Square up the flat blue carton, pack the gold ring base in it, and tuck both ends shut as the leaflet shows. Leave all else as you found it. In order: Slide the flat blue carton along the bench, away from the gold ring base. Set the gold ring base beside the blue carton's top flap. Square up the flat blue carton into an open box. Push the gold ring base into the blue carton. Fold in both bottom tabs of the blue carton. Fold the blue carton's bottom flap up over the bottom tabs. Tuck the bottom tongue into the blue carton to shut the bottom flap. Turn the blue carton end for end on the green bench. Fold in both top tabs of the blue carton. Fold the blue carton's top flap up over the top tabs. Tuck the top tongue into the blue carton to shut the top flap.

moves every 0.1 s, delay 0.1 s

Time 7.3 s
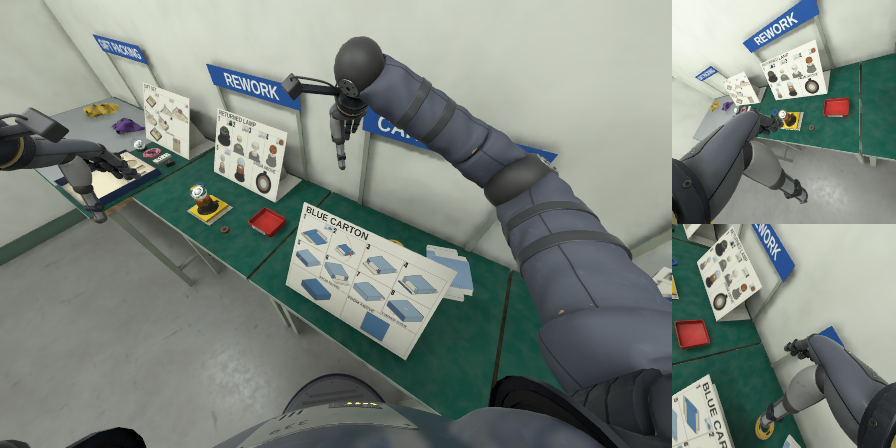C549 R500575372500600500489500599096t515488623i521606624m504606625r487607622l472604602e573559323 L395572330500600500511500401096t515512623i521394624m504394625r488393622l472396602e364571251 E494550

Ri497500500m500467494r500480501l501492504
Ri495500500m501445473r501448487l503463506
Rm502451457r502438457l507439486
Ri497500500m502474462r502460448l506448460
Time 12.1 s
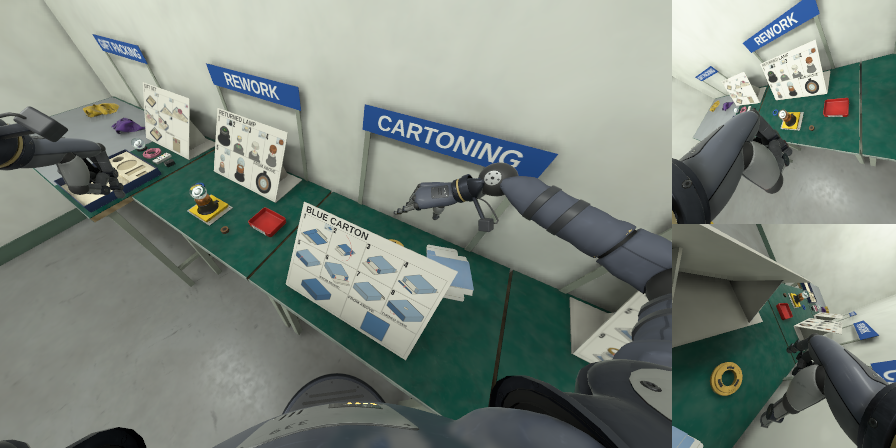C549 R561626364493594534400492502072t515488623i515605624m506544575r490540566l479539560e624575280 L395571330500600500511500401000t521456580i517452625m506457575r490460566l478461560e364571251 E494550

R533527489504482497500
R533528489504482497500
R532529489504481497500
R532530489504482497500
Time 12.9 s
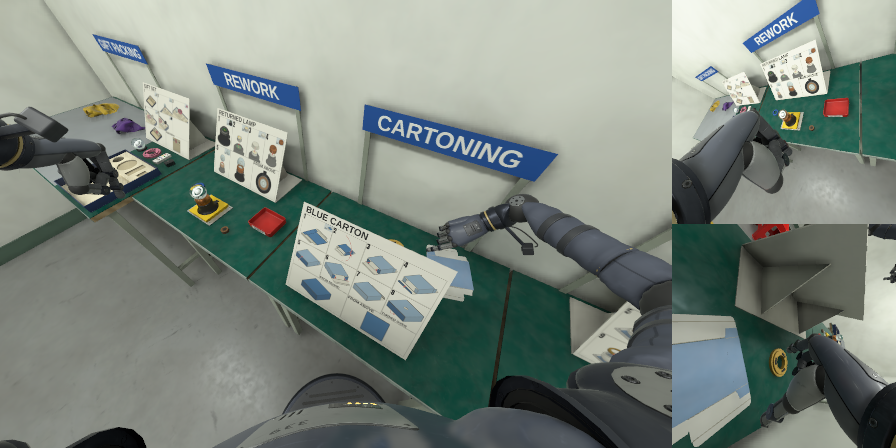C549 R588652356482591538410501455072t515488623i515605624m506544575r490540566l479539560e622582279 L395571330500600500511500401000t521456580i517452625m506457575r490460566l478461560e364571251 E494550

R504527500
R501520500
R500510500
R500503500
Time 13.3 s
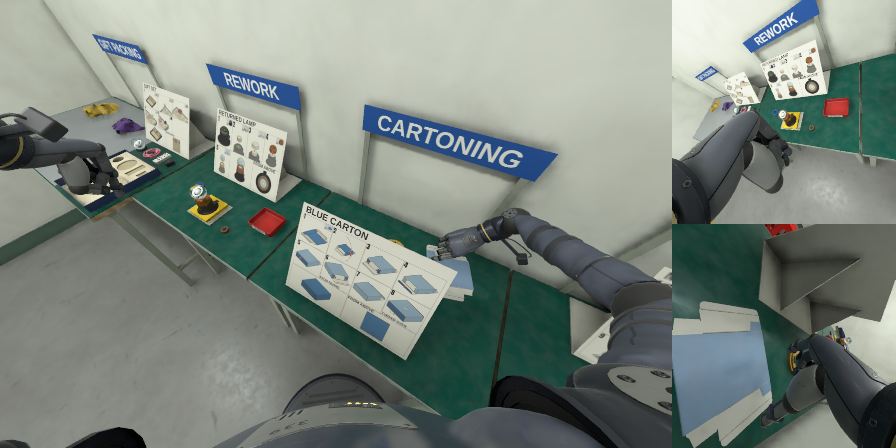C549 R590662355482591538411501455072t515488623i515605624m506544575r490540566l479539560e619586280 L395572330500600500511500401000t521456580i517452625m506457575r490460566l478461560e364571251 E494550

R500500500
hold
R500501500
R500509499
R500518498500499500500
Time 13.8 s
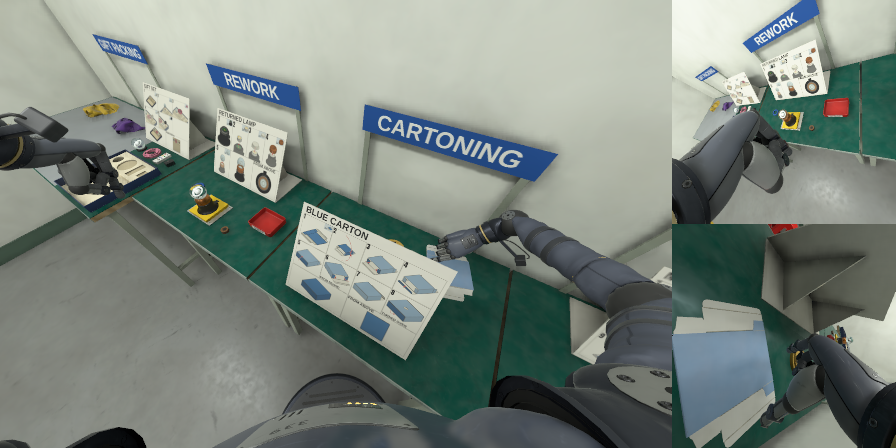C549 R590665355482591538411502455072t515488623i515605624m506544575r490540566l479539560e619587280 L395572330500600500511500401000t521456580i517452625m506457575r490460566l478461560e364571251 E494550

R500523499
R500522500
R500517499
R500511498
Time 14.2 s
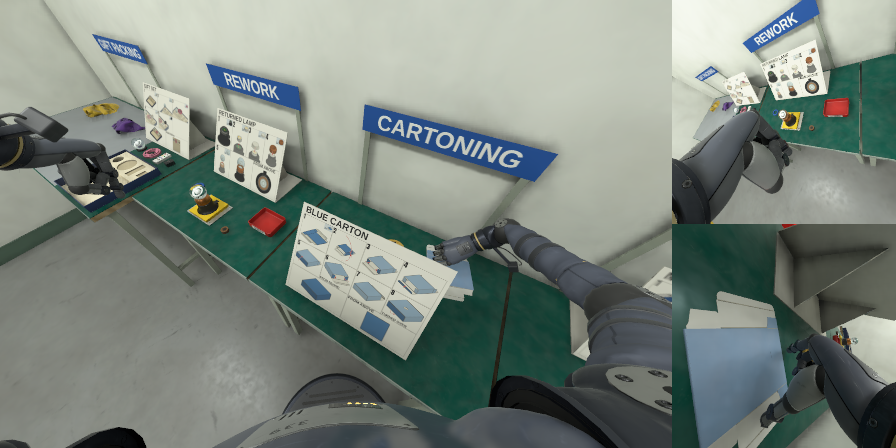C550 R590673355482591538411501454072t515488623i515605624m506544575r490540566l479539560e615591282 L395572330500600500511500401000t521456580i517452625m506457575r490460566l478461560e364571250 E494550

R500506499
hold
Ri501500500
hold
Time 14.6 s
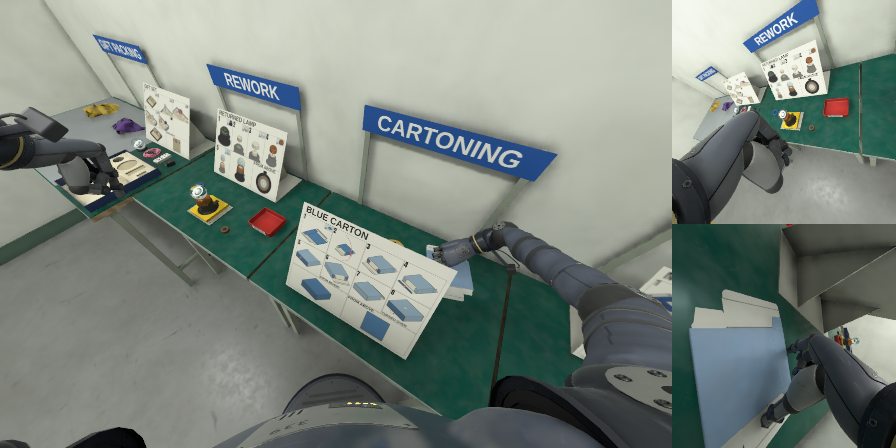C549 R590675355482590538411501454072t514487623i514605624m506544575r490540566l479539560e614593283 L395572330500600500511500401000t521456580i517452625m506457575r490460566l478461560e364571251 E494550

R501502499
R503502495
R505503490500501500500t502501500i502500500
R509503486500503500500
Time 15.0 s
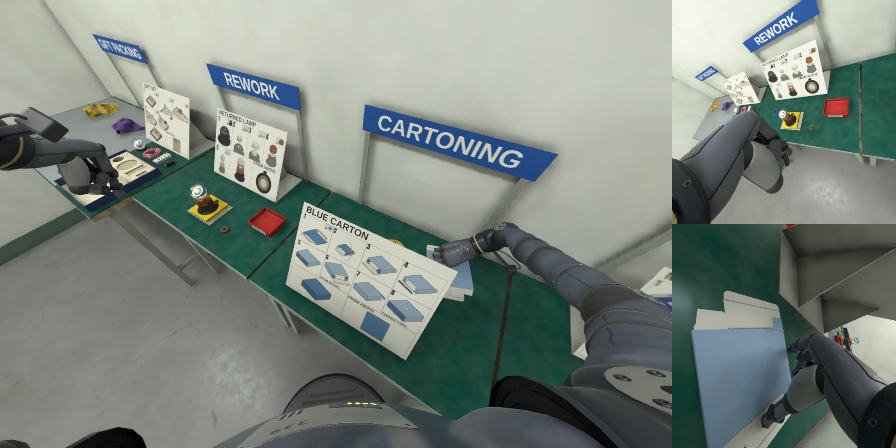C550 R591675353482590539411501455072t513487623i514606623m506544575r490540566l479539560e615593281 L395572330500600500511500401000t521456580i517452625m506457575r490460566l478461560e365571250 E494550

R513502483499506500500e514491483
R518502479499510499500i503499501
R522502477499513499500t505500501i503498501
R525502476500515500500
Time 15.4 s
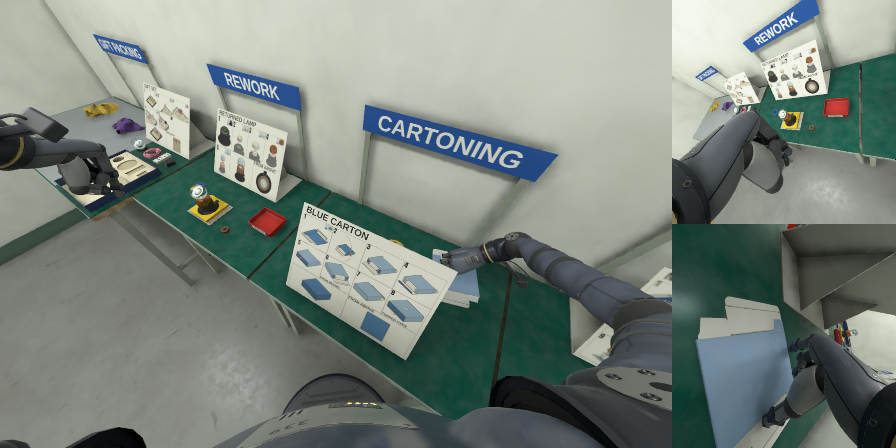C549 R596675347486591540406501465073t513488623i514608623m506544575r490540566l479539560e620590275 L395572330500600500511500401000t521456580i517452625m506457575r490460566l478461560e365571250 E494550

R525502476500516500500i503496501
R519502473499514500500t505500500i502495502
R511503471499510500500t505500500i502494502
R502503469t505500500i502492503
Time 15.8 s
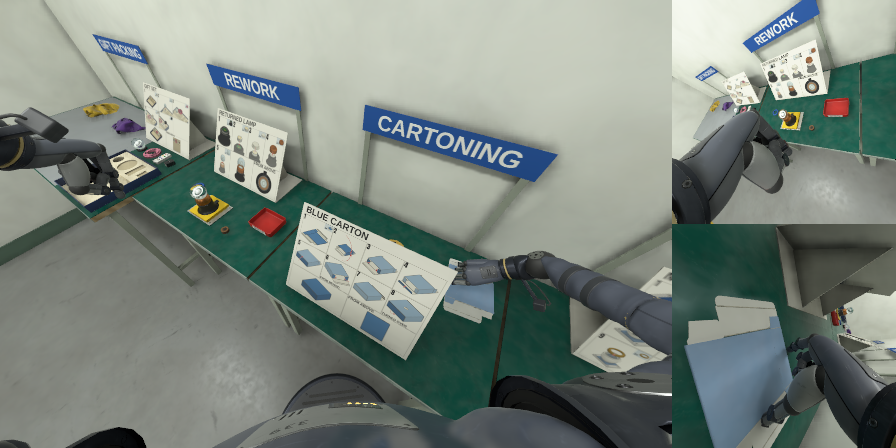C549 R605675337495591542401501485072t514488623i515606623m506544575r490540566l479539560e628583263 L395572330500600500511500401000t521456580i517452625m506457575r490460566l478461560e365571251 E494550

R495503468i503492503
R491503467i503492502
R490504467i504494502e507485485
R489504467t503502500i505496501e505489484
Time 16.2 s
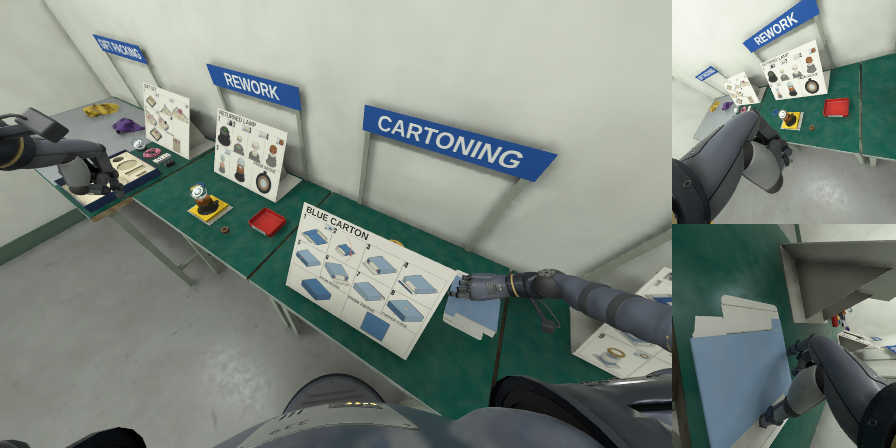C549 R603674325495590543401501488070t517486622i513599625m506544575r490540566l479539560e632575256 L395572330500600500511500401000t521456580i517452625m506457575r490460566l478461560e365571251 E494550

R488504467i506496502e504490484
R488504467t503503500e504490486
R488504467t501505501i506497501e504489487
R487504467499500499500i507498501e503490487
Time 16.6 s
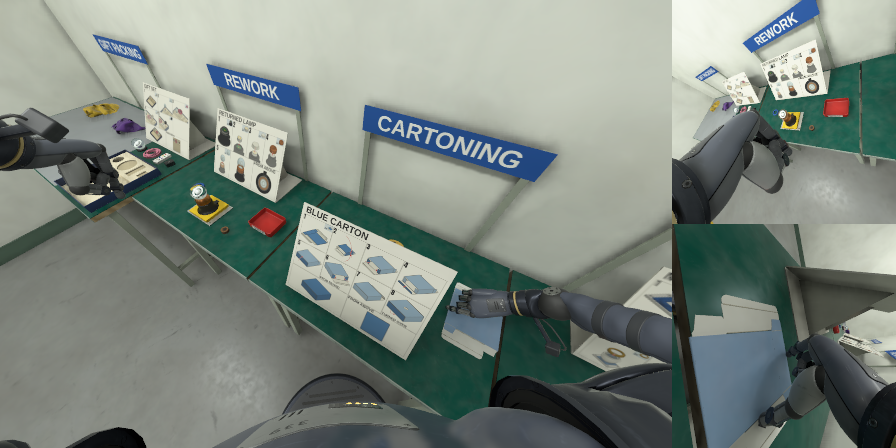C549 R598674313495590543401500488068t518487622i513597626m506544575r490540566l479539560e634570250 L395572330500600500511500401000t521456580i517452625m506457575r490460566l478461560e364571251 E494550

R487504467t499505501e502493485
R487505466499500500500i507500501e501496483
R486505466499500500500t502502500i508500501e500499478
R486504466498501499500e498503474
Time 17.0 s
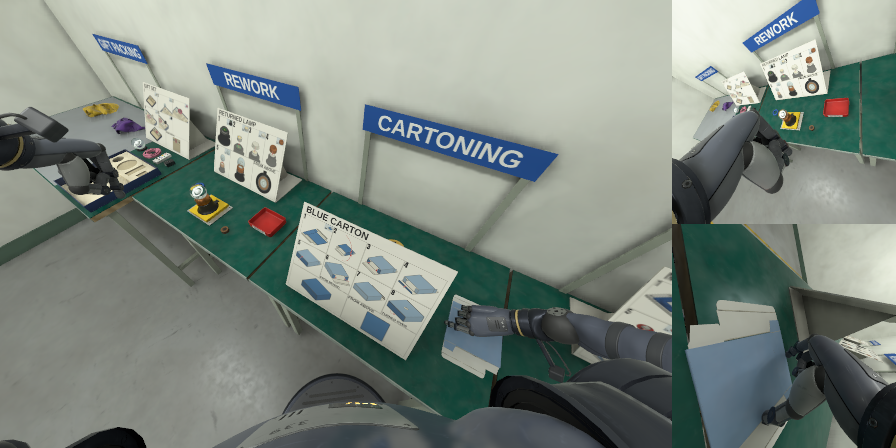C549 R592674300495590543401499490064t514491622i514596626m506544575r490540566l479539560e635567241 L395572330500600500511500401000t521456580i517452625m506457575r490460566l478461560e364571250 E494550

R485504467498502499500t505502501i508500501e497503471
R485504468499504499500t505502501i508500500e496503471
R484504469499504499500t504502501i508501500e495503471
R487505474499503499500i508502500e495504479
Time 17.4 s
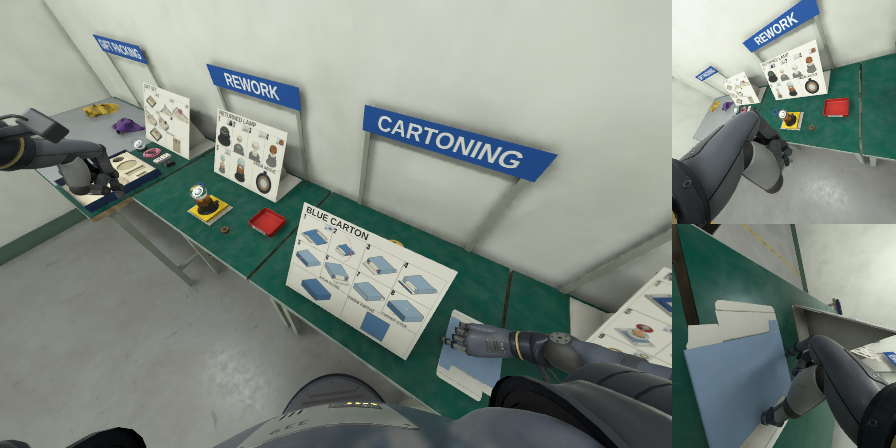C549 R587674290497590543400499495064t515490623i515596626m506544575r490540566l479539560e634568231 L395572330500600500511500401000t521456580i517452625m506457575r490460566l478461560e364571250 E494550

R489503482499502499500t504501500e495504483
R490498491499500500500e490512474
R496494497499500498500t501513503i502491502l500500499e483519464
R501490500499504497500t499528504i497478502m500500497r500501498l500500498e485512469
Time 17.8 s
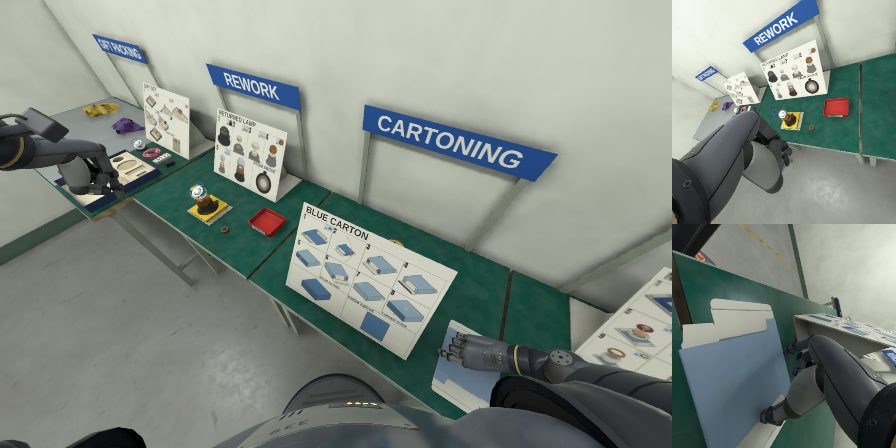C550 R583673284499590543400500498061t518494624i521596627m506544575r490540566l479539560e629573215 L395572330500600500511500401000t521456580i517452625m506457575r490460566l478461560e364571250 E494550

R503487501498509499500t499540499i497464498r500500497l501500497e485508472
R509488502498513501500t501537495i500467495m500500497r500500497e482509471
R513491503498513501500t499486498i498517498m500500502r500500502l500500502e484508476
R508496502499507500500t498482501i497520500r500500502l500500502e492504489
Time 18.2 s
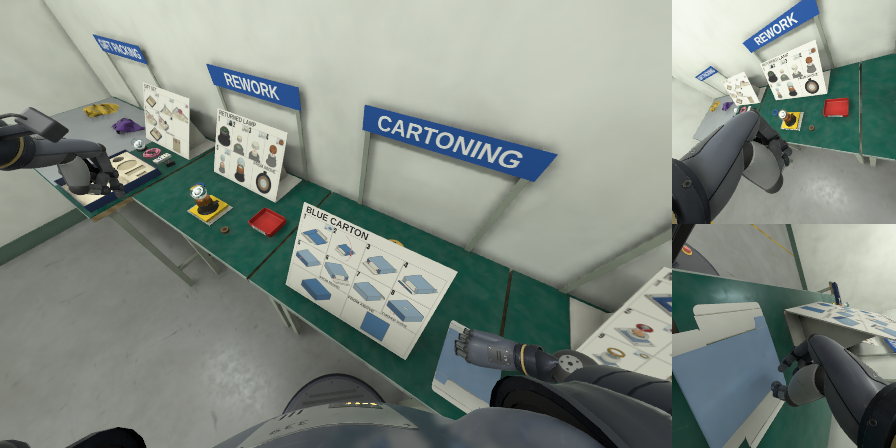C549 R587668285506592540401500515010t517529624i517565626m506544572r490540564l479539558e622577203 L395572330500600500511500401000t521456580i517452625m506457575r490460566l478461560e364571251 E494550

Rt498489501i497510500
Rt499495499i499503499r500500501
Rt500494500i500505500
R502500500500501500500t500493500
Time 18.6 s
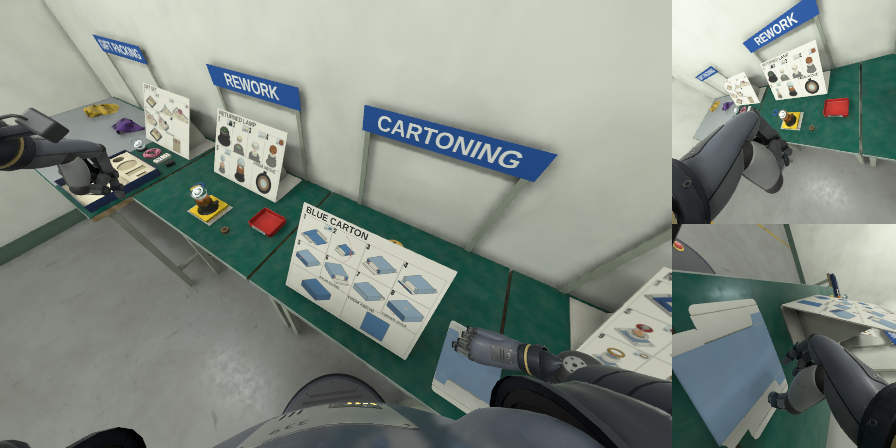C549 R587668286507592540401500516034t515513625i515581626m506544574r490540566l479539559e621577203 L395572330500600500511500401000t521456580i517452625m506457575r490460566l478461560e364571250 E494550

R507499502499506500500t500497500e493506492
R512499503499510501500e487511487
R513499503499512501500e485512486
R514500504498513500500e483515487
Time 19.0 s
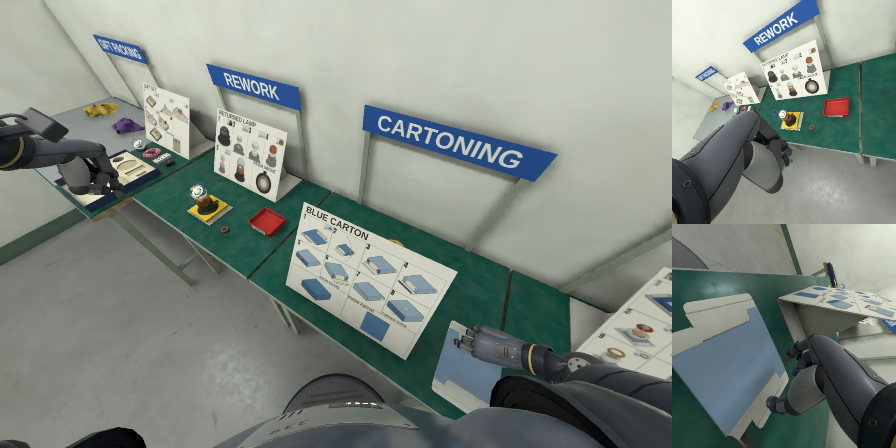C549 R592668287511592537404500528041t515509625i515585626m506544574r490540566l479539559e617581198 L395572330500600500511500401000t521456580i517452625m506457575r490460566l478461560e364571251 E494550

R515500504498515501500e479519486 L500500500
R515500504498517501500e474522485
R512501503498519501500e470524485
R507501503498517501500e472523489
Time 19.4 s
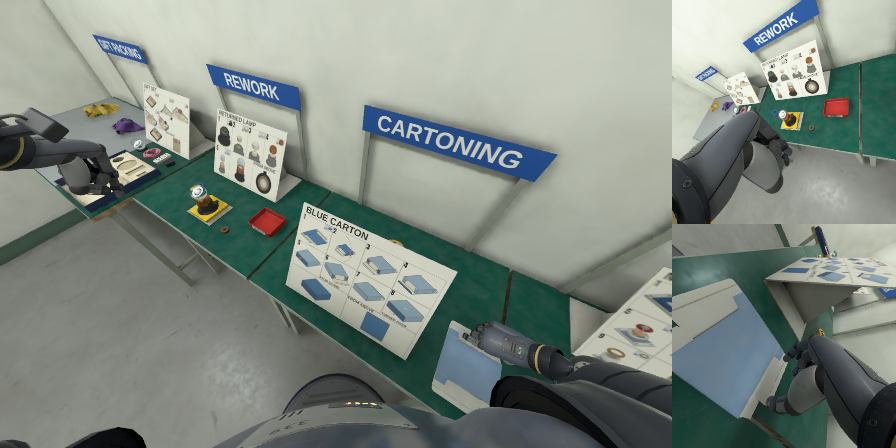C549 R598668288517593532412500548041t515509625i515585626m506544574r490540566l479539559e610587194 L395572330500600500511500401000t521456580i517452625m506457575r490460566l478461560e364571250 E494550

R503500502499509500500e483514494
hold
R501500500
R501500500500500500500
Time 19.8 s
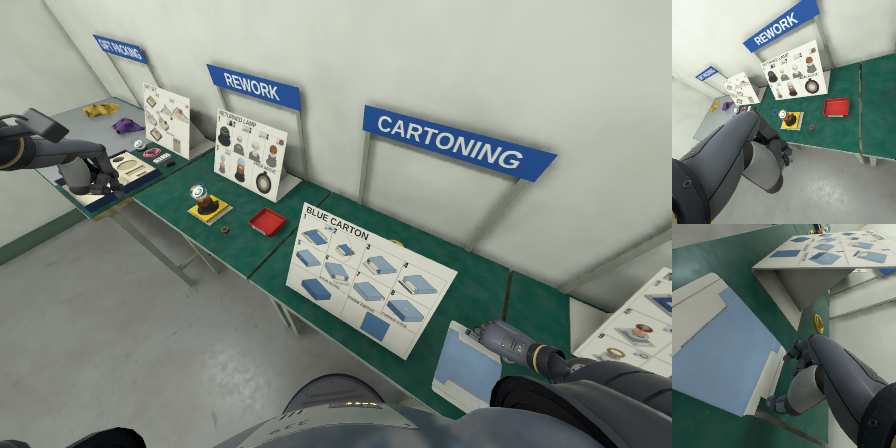C549 R599668288520594528418500558041t515509625i515585626m506544574r490540566l479539559e602593191 L395572330500600500511500401000t521456580i517452625m506457575r490460566l478461560e364571250 E494550

R501502499
R500506497500499500500e495505500
R499510496500497500500e492509500
R499512497500497500500e491511502
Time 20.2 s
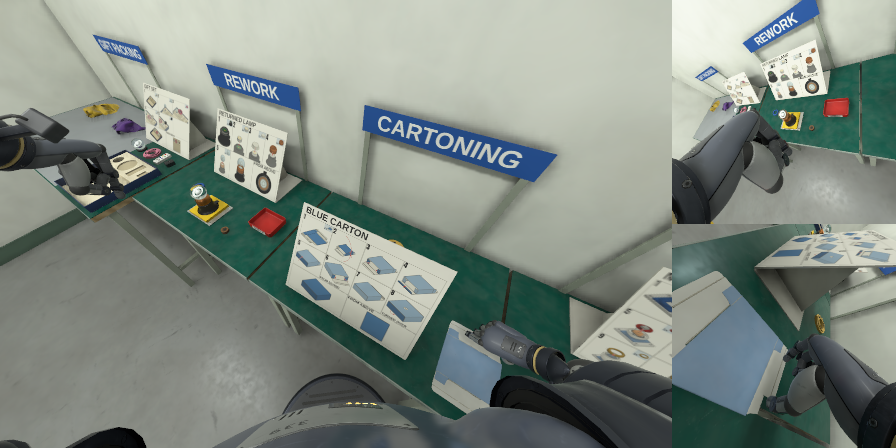C549 R599670288520594528418500557041t515509625i515585626m506544574r490540566l479539559e601594191 L395572330500600500511500401000t521456580i517452625m506457575r490460566l478461560e364571250 E494550

R500512499500497500500e493511503
R499511499
R498508498
R497507495
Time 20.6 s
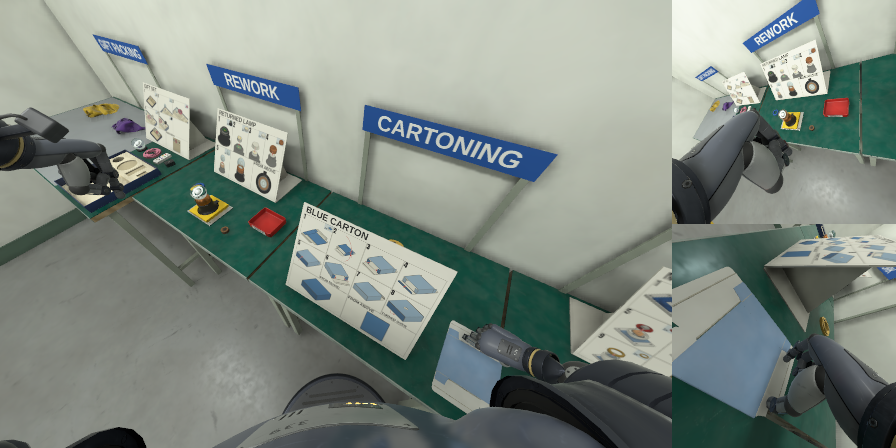C549 R599674287519594530416500554041t514508624i514584626m506544574r490540566l479539559e598598191 L395572330500600500511500401000t521456580i517452625m506457575r490460566l478461560e365571251 E494550

R496506492499501500500
R495506487498503501500t503501500i503501500
R495506483498506501500t505501500i504501500
R494505479499509500500
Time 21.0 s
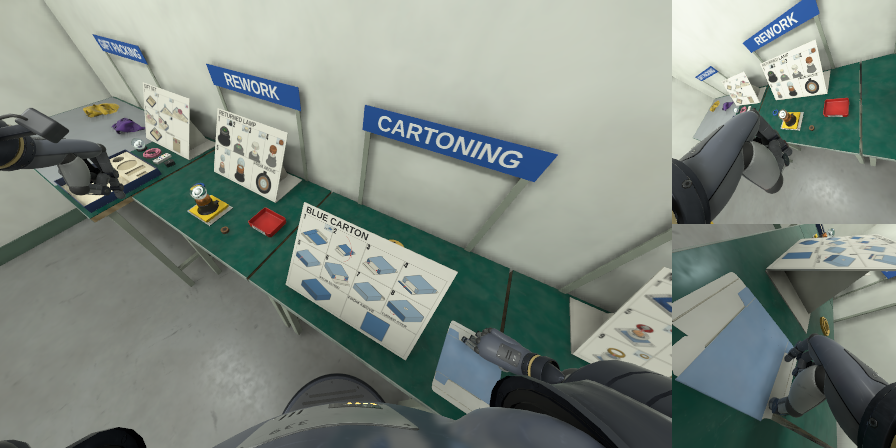C550 R598674284519594529418499557042t510508624i513587625m506544574r490540566l479539559e596597189 L395572330500600500511500401000t521456580i517452625m506457575r490460566l478461560e364571250 E494550

R493505477499511500500t508500500i504498500e482490481
R493505476498512500500t509499501i504497501
R493505475498512501500t510499501i504496501
R492505475499511501500t510499501
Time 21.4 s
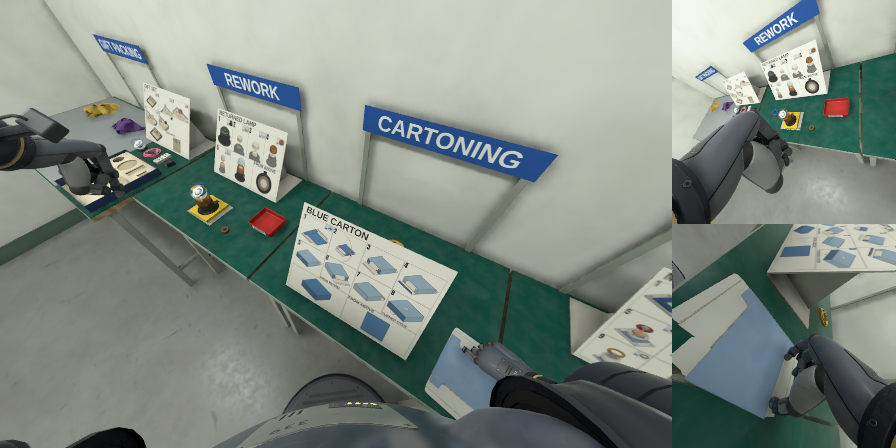C549 R595674276525593526428500569042t511509624i514588625m506544574r490540566l479539559e589594181 L395572330500600500511500401000t521456580i517452625m506457575r490460566l478461560e365571250 E494550

R492505476499510501500i503495500
R492506477498509501500t510499500
R493506480498507501500t510500500i502495500
R493506484
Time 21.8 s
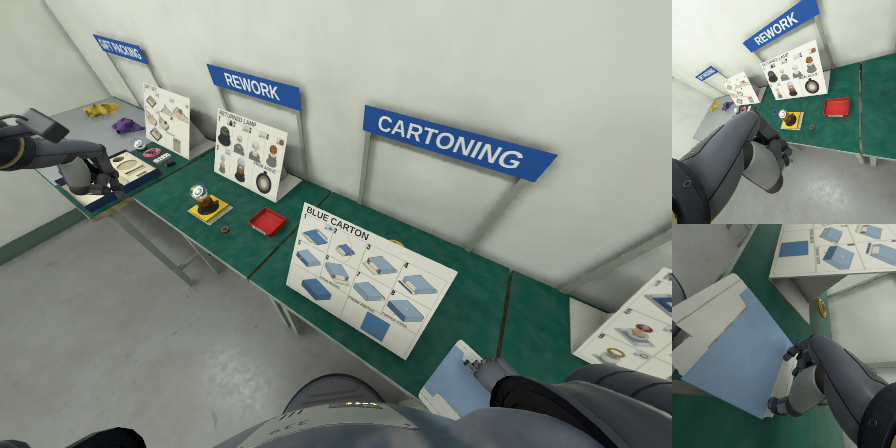C549 R592674267528594522439500579042t513508624i516586625m506544574r490540566l479539559e576590173 L395572330500600500511500401000t521456580i517452625m506457575r490460566l478461560e365571250 E494550

R495505488499501501500t511500501i502495501
R497504492
R499503495i501496501
R500501497t510501500e496501499
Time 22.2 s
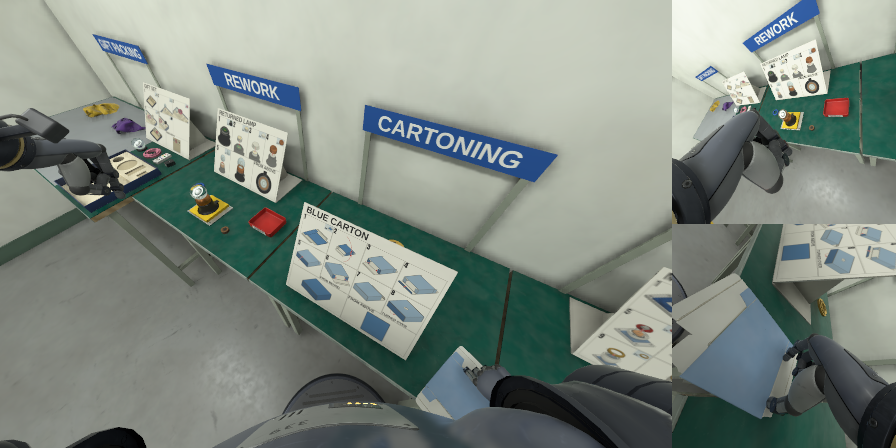C549 R591674265528594521440500580042t514508625i516586626m506544574r490540566l479539559e575588172 L395572330500600500511500401000t521456580i517452625m506457575r490460566l478461560e365571250 E494550

R501497498t510497499i501499500e494501499
R502492500i500501500e494500498
R503486502t503497500i499504500e494499498
R504481503t494499500i499504499e493499498
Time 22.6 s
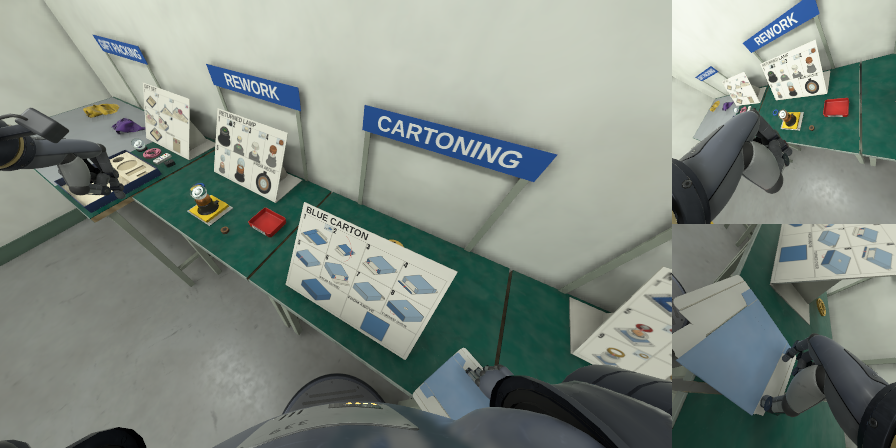C549 R591671265527594521440500580044t524505624i517585626m506544574r490540566l479539559e573588172 L395572330500600500511500401000t521456580i517452625m506457575r490460566l478461560e364571251 E494550

R505481503t492500500i499503499e493499498
R503489502t493501500
hold
hold
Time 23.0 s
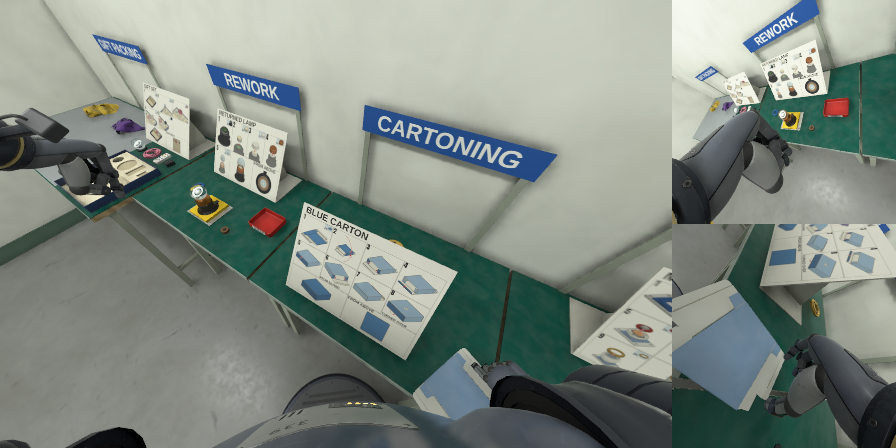C549 R593665265527594520440500580046t516505624i515588625m506544574r490540566l479539559e570588171 L395572330500600500511500401000t521456580i517452625m506457575r490460566l478461560e364571250 E494550

R498488500499498500500t499506500i499492500e493501499
R496476503498496501500t500512500i500486500e492503500
R497479519497494502500t500511500i500487500e512514510
R500490538497492503500t500509500i500495500e536527525
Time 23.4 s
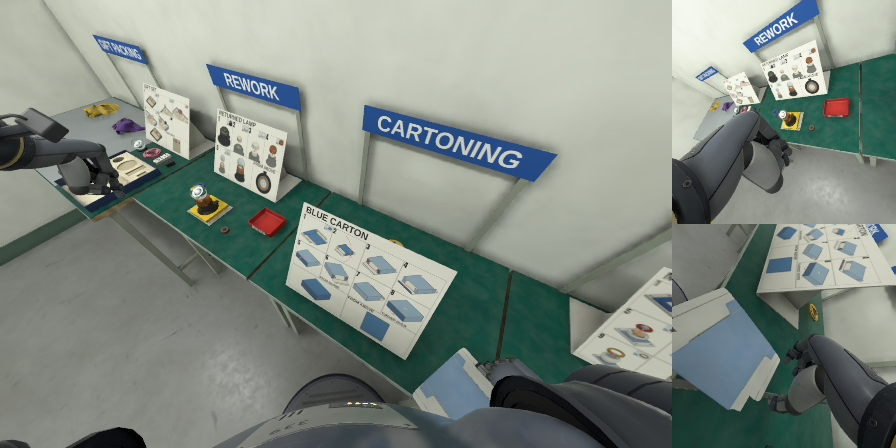C549 R592659267526595520437501577032t515514624i515578625m506544574r490540566l479539559e568588171 L395572330500600500511500401000t521456580i517452625m506457575r490460566l478461560e364571251 E494550

R504502549496491503500t500502500i500497500e547535538
R505511551496491503500t500502500
R502513551496491503500i500498500
R498510551496491502500t501510498i501490498m500500498r500501498l500500499
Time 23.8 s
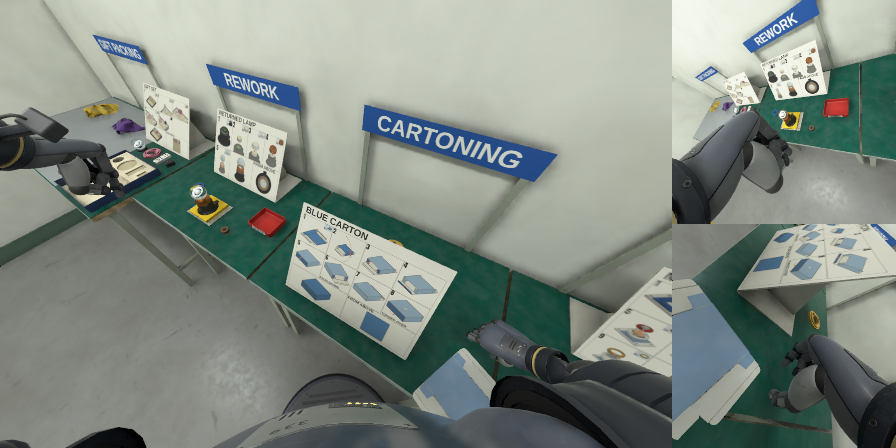C550 R592661287519597517427502568025t515519624i515574625m506544574r490540566l479539559e585601185 L395572330500600500511500401000t521456580i517452625m506457575r490460566l478461560e364571250 E494550

R494506550496491502500t500503500i500497500m500499500r500500499l500500501
R490503550497491503500t500499501i500502501m500500501r499500500l500500501e526520557
R487499550497491503500t499496501i499505501r500500501e520517558
R484495550497491503500e516513559
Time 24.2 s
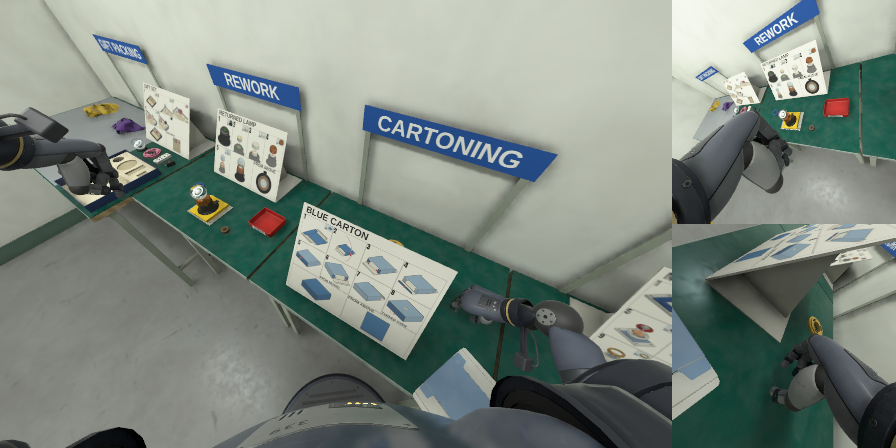C549 R589663308513598514418503558021t515521625i515572625m506543574r490540566l479539560e600611209 L395572330500600500511500401000t521456580i517452625m506457575r490460566l478461560e364571251 E494550

R481492548496491503500e513509559
R478490546496492503500e508507559
R477488545497492502500e503505558
R476486544497491502500e497503558
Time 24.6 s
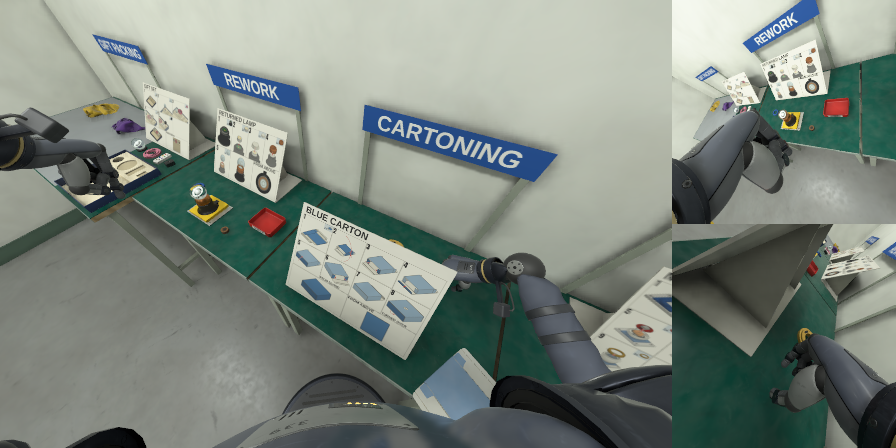C549 R579659331508599508411503545023t515520625i515573625m506544575r490540566l479539560e606616241 L395572330500600500511500401000t521456580i517452625m506457575r490460566l478461560e364571250 E494550

R475485543497491503500
R474485544497491503500
R474487544497491503500
R475490544497492503500
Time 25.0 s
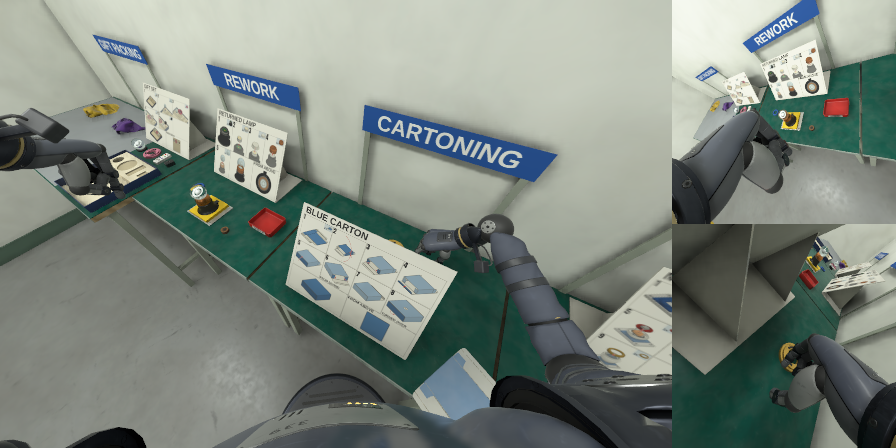C549 R568654350503600504405502532023t515520625i515573625m506544575r490540566l479539560e601615267 L395572330500600500511500401000t521456580i517452625m506457575r490460566l478461560e364571250 E494550

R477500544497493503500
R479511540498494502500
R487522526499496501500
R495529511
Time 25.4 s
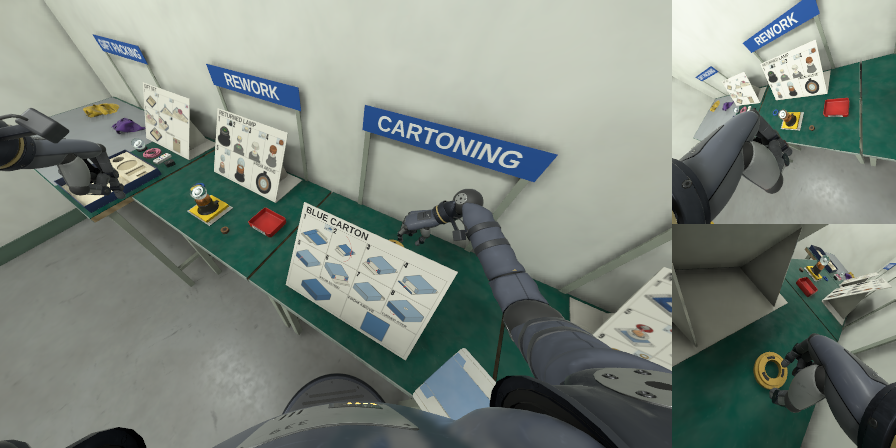C550 R560656364500600500403500524023t515520625i515573625m506544575r490540566l479539560e593613283 L395572330500600500511500401000t521456580i517452625m506457575r490460566l478461560e364571250 E494550

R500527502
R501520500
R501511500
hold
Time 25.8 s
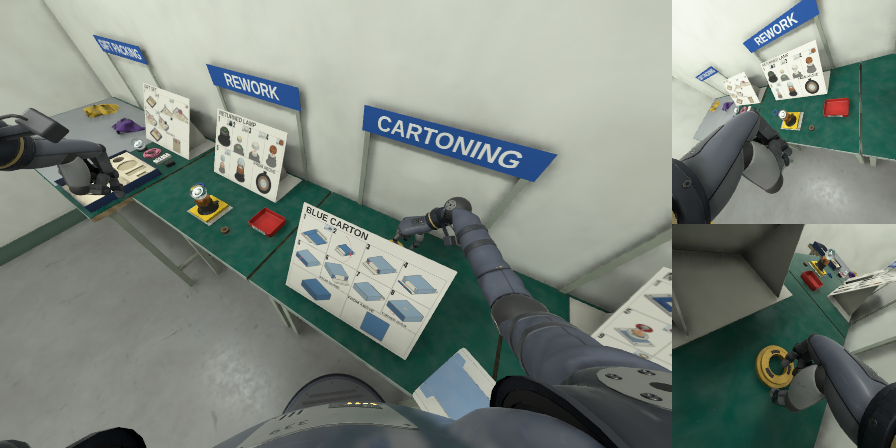C549 R559666366500600500403500523023t515520625i515573625m506544575r490540566l479539560e588613286 L395572330500600500511500401000t521456580i517452625m506457575r490460566l478461560e364571250 E494550

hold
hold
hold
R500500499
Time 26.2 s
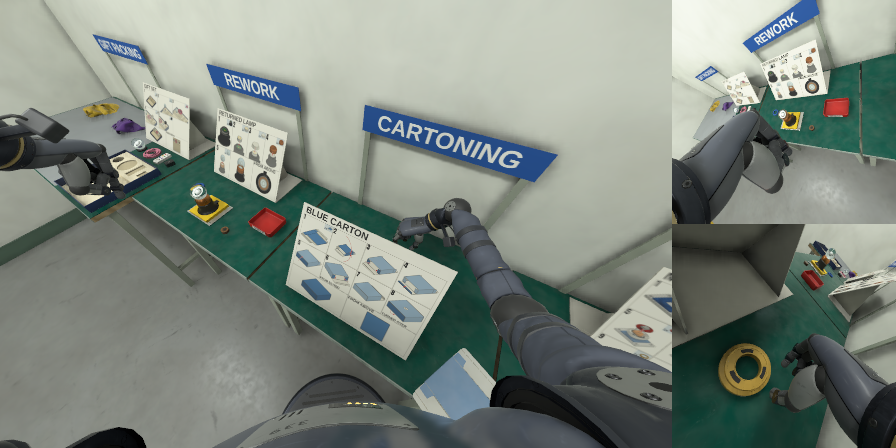C549 R560666366500600500403500523023t515520625i515573625m506544575r490540566l479539560e588613286 L395572330500600500511500401000t521456580i517452625m506457575r490460566l478461560e364571250 E494550

R501501497
R502502493
R504502490
R505503488
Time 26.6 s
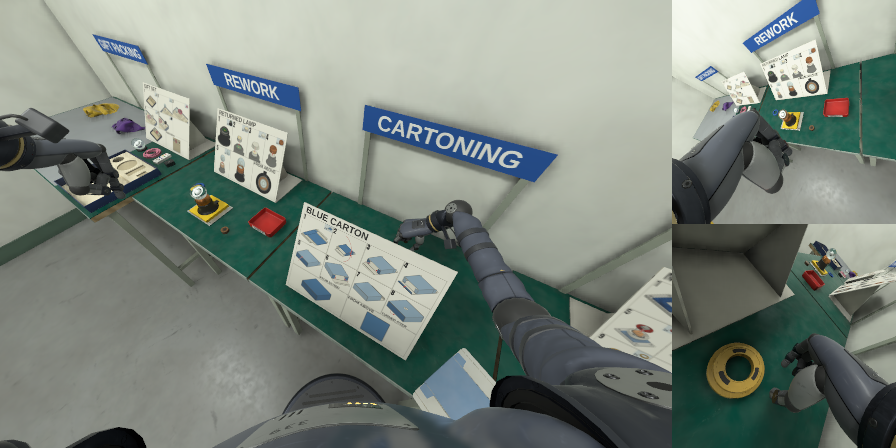C550 R560667364500600500403500523023t515520625i515573625m506544575r490540566l479539560e589614284 L395572330500600500511500401000t521456580i517452625m506457575r490460566l478461560e364571250 E494550

R504502491
hold
R500500499
hold
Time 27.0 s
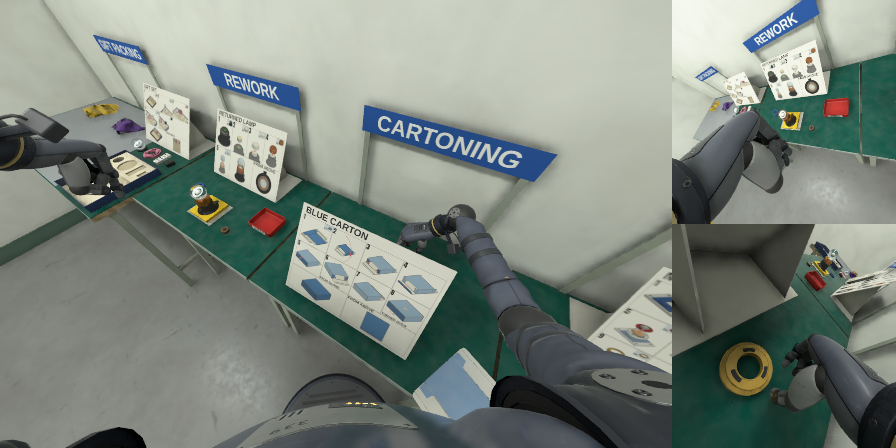C549 R561668361500600500403500524023t515520625i515573625m506544575r490540566l479539560e591615281 L395572330500600500511500401000t521456580i517452625m506457575r490460566l478461560e364571250 E494550

hold
R506500486
R512500473
R514500466
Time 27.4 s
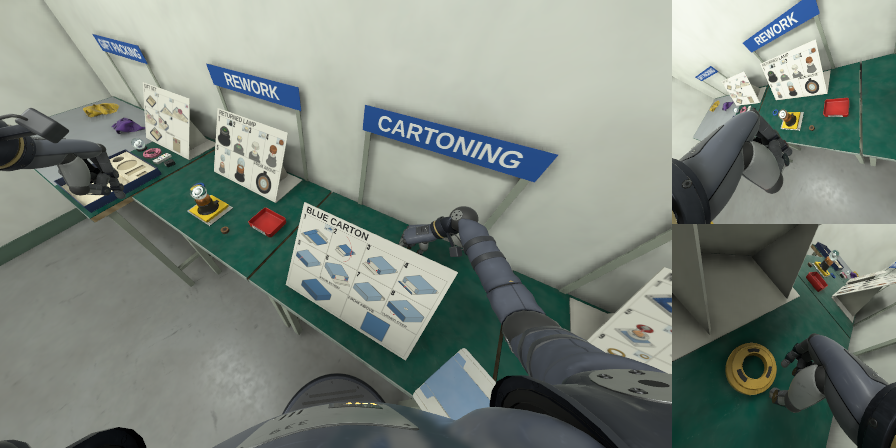C550 R564668355500600500403500523023t515520625i515573625m506544575r490540566l479539560e594616275 L395572330500600500511500401000t521456580i517452625m506457575r490460566l478461560e365571250 E494550

R513500469
R508500481
R502500494
R500500500
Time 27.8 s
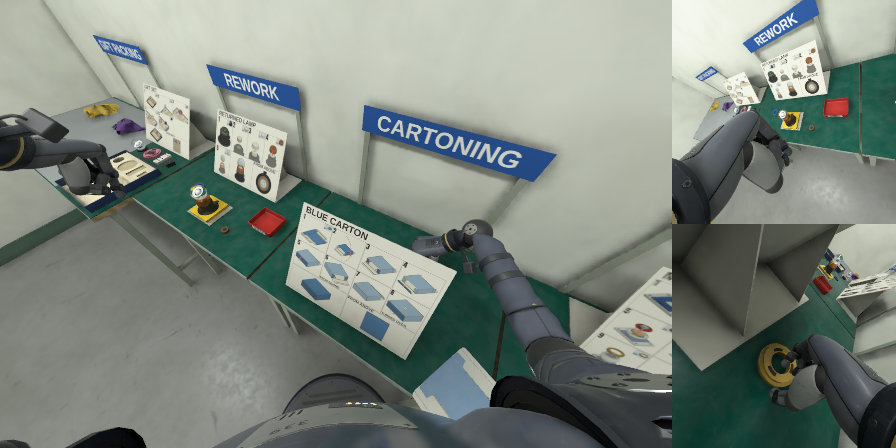C549 R567668347500600500403500524023t515520625i515573625m506544575r490540566l479539560e599617267 L395572330500600500511500401000t521456580i517452625m506457575r490460566l478461560e364571251 E494550

hold
R500501500
R501507499
R500513499
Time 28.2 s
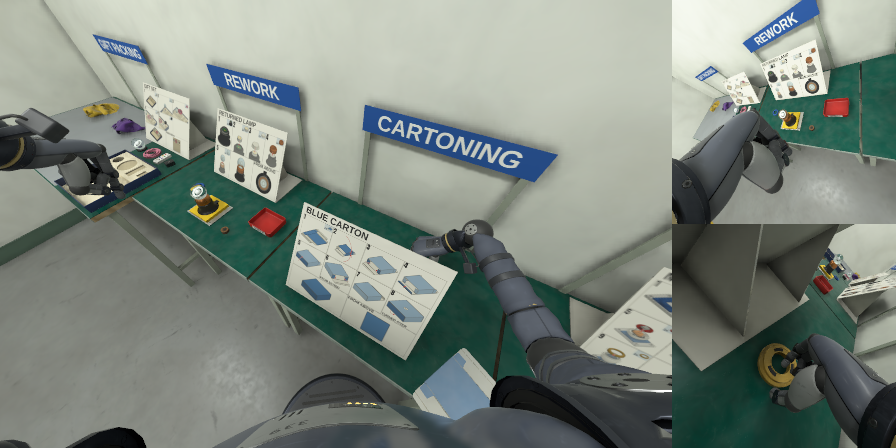C549 R567669347500600500403500523023t515520625i515573625m506544575r490540566l479539560e598617267 L395572330500600500511500401000t521456580i517452625m506457575r490460566l478461560e364571251 E494550

R500515499
R500512499
R500506500
hold
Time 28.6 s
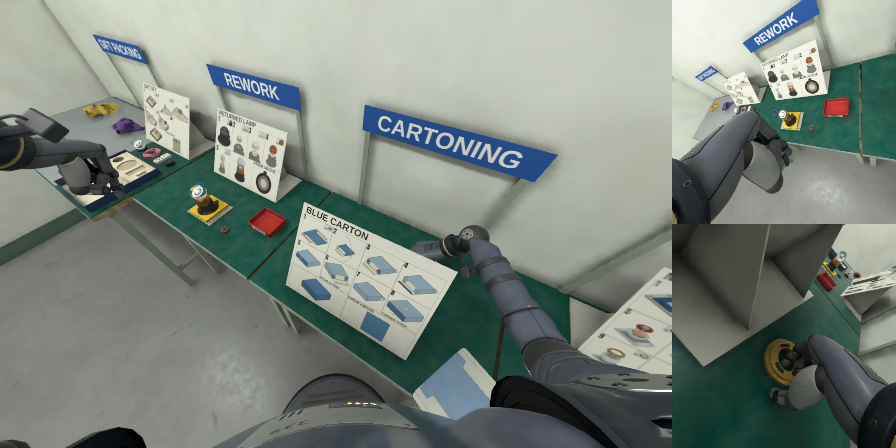C549 R567674347500600500403500523023t515520625i515573625m506544575r490540566l479539560e597618267 L395572330500600500511500401000t521456580i517452625m506457575r490460566l478461560e364571250 E494550

hold
Rt500506500i500496500
Rt500514500i500489500
Ri500488500
Rt500503499i500494500
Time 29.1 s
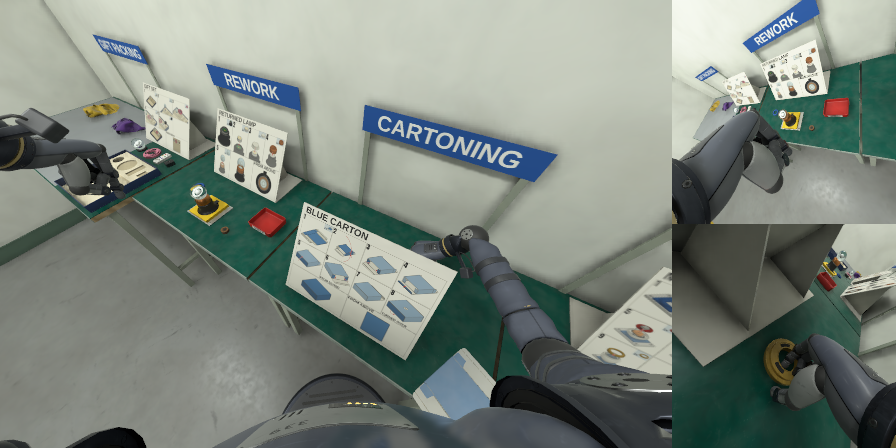C549 R567674347500600500403500523012t515528625i515566626m506544575r490540566l479539560e597618267 L395572330500600500511500401000t521456580i517452625m506457575r490460566l478461560e364571250 E494550

Rt501505498i501495498m500500499r500500499l500500499
Rt501510497i501492497m500500497r500500497l501500497
Rt501513497i501490497
Rm500500497r500500497l501501497
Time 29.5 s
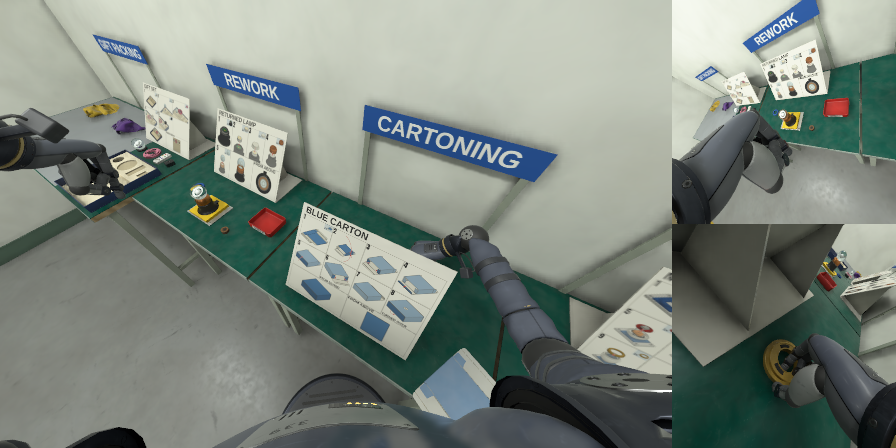C549 R567674347500600500403500523008t515530624i515563625m506544573r490540565l479539559e597618267 L395572330500600500511500401000t521456580i517452625m506457575r490460566l478461560e364571250 E494550

Rm500500497r500500497l501500497
Ri502490497m500500497l500500498
Rm500500497r500500497l500500498
R500498500
